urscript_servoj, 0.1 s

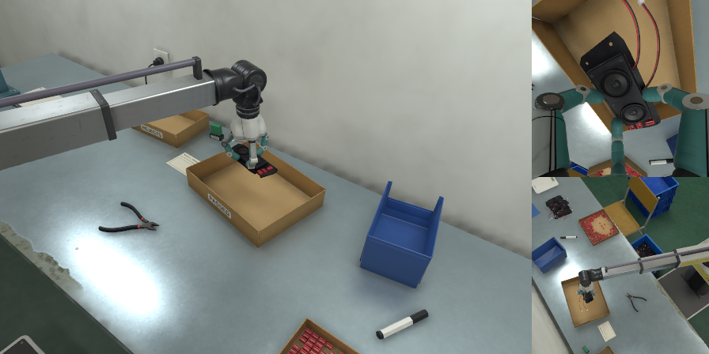R joints 20 209 214 0 -89 47, 866 -289 906, 1 0 -100, 39 -92 1, 51, tips 0 -33 136, 34 21 136, -27 9 132. Torso joints 672. Camera 175 -826 1546, 64 44 -62, 59 -81 3
servoj([0.3404, 0.209, 0.214, 0.0009, -1.5621, 0.8275])
rq_move(163)
set_thumb([0.000, -0.033, 0.136])
set_index([0.034, 0.021, 0.136])
set_middle([-0.027, 0.009, 0.132])
set_torso([0.672])

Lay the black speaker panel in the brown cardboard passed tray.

rq_move(189)
set_thumb([0.000, -0.027, 0.134])
set_index([0.018, 0.011, 0.130])
set_middle([-0.018, 0.011, 0.128])
set_torso([0.667])
